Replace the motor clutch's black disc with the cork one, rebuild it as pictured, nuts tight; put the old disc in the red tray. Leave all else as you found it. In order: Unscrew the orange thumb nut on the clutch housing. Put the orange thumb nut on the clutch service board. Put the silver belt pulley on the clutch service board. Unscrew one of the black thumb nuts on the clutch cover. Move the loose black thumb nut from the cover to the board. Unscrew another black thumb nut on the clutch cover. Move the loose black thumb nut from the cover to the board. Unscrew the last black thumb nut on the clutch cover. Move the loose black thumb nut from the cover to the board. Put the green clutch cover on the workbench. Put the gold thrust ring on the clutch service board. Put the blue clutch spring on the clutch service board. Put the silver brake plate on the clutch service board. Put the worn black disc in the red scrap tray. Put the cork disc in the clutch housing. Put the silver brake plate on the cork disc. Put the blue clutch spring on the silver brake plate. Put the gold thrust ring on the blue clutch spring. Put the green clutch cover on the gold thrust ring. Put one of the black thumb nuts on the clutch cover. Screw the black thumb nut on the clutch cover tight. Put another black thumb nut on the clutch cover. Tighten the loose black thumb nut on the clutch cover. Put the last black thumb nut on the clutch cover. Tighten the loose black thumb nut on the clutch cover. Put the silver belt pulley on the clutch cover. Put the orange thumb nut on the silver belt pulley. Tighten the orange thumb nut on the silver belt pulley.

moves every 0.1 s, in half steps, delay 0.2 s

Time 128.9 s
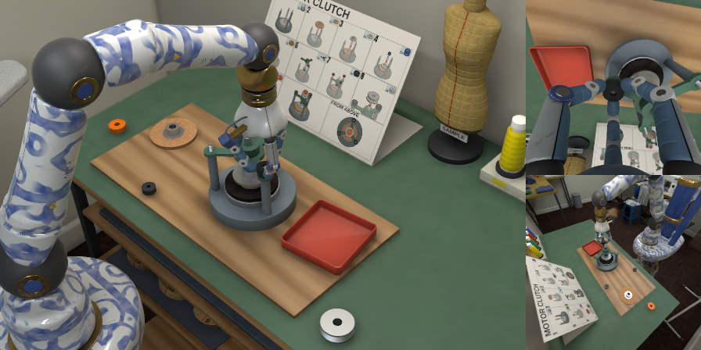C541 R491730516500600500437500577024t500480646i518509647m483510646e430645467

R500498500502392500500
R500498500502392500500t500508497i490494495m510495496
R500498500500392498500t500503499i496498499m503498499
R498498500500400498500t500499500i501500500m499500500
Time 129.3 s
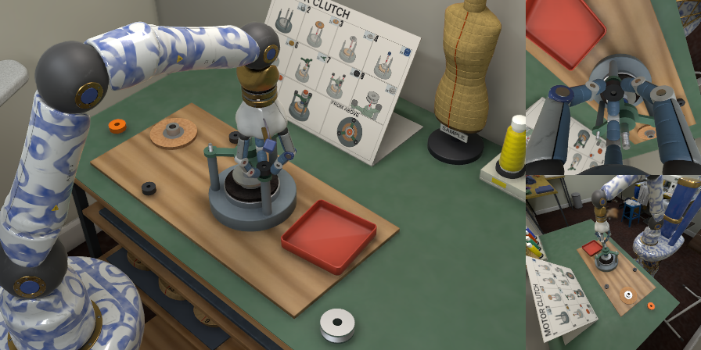C541 R491730516499600500401499516024t500480646i518509647m482510646e432645466

R498500500500440500500t500499500i501500500m499500500
R500500500500488500500t500498500i502501500m499501500
R500500500500544500500t500498500m498502500
R500500500500588500500t500495499i505503499m495503499
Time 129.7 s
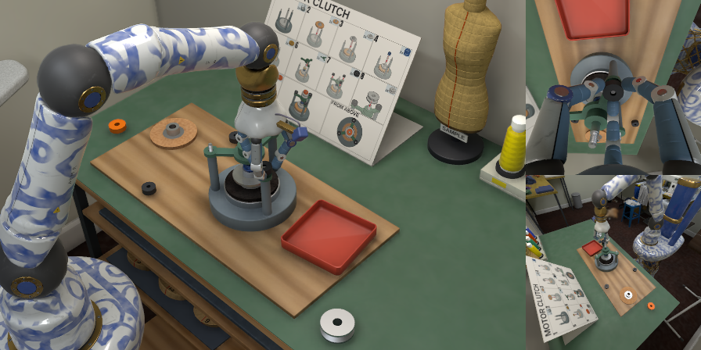C541 R491730516500600500403500476029t500478647i520511647m481511647e432645464

R500500500500606500500m496502499
R500498500500608500500t500497500m498502500
R500498500500608502500i501501500
R500500500500608502500
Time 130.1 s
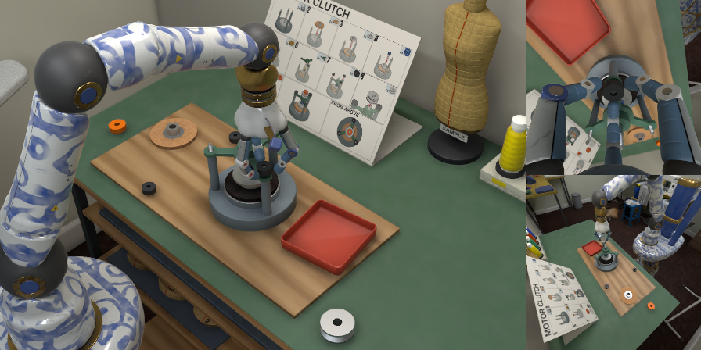C541 R491730516500600500410500543037t500474646i524513647m477513646e430645466

R500500500500608500500
R500500500500608500500
R500500500500608500500
R500500500500608500500
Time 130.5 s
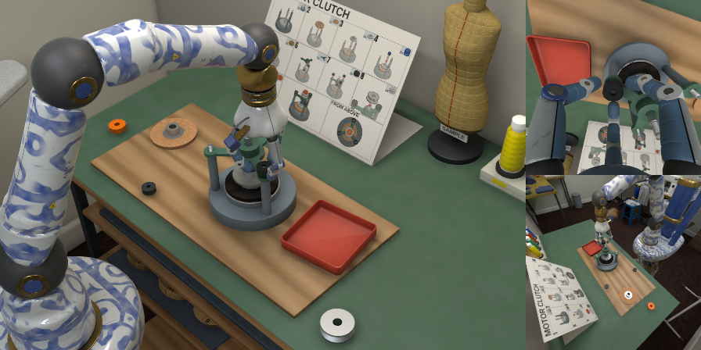C541 R491730516500600500471500596038t500473647i524513647m477514647e429644468

R500500500500608500500
R500500500500606502500
R500500500500606502500
R500498500500608500500
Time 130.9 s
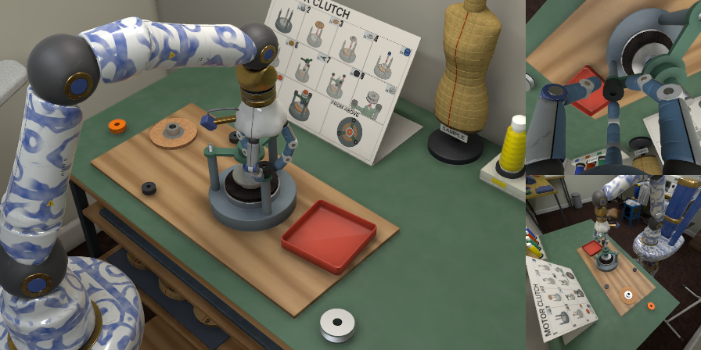C541 R491730516500600500559500580038t500473647i524513647m477514647e428644470

R500498500500608500500
R500500500500608500500
R500500500500608500500
R500500500500608500500
